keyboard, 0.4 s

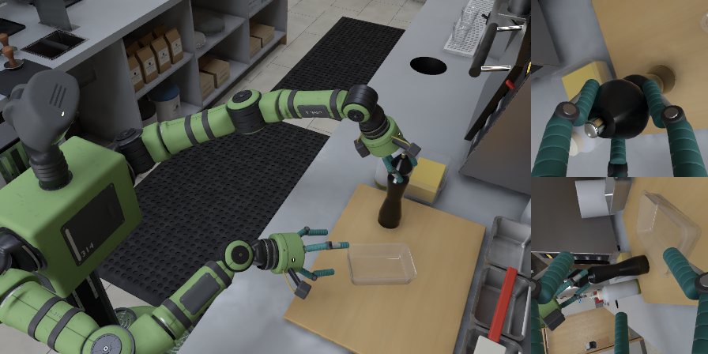R 143 811 628, 92 27 28, -8 83 -54, 88. L 326 759 837, 56 83 3, -37 28 -89, 50. Camera 966, 0 69 73, 100 1 0

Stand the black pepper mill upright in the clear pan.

L> a10 r52 s20 e6 x10
